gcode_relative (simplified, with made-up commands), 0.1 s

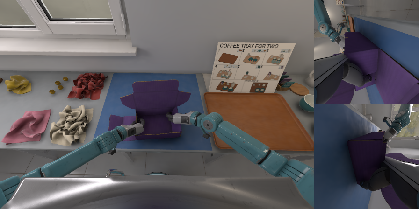R 456 -108 811, 70 7 -71, -9 100 1, 30, tips 16 37 125, 21 86 126, 4 79 125. L 414 107 807, 78 6 -62, -8 100 0, 0, tips 13 -40 123, 21 -52 125, 3 -52 124. Base. Head 0 56. Camera 113 0 1426, 56 0 -83, 0 -100 0

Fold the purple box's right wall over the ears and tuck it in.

T1 G91 G1 X0.0 Y1.0 Z-0.1 A0.0 B0.0 C0.0 S23.4
T1 M100 (thumb) 0.0 3.8 -1.8
T1 M100 (index) 0.0 -4.9 0.0
T1 M100 (middle) -0.4 -2.2 0.2
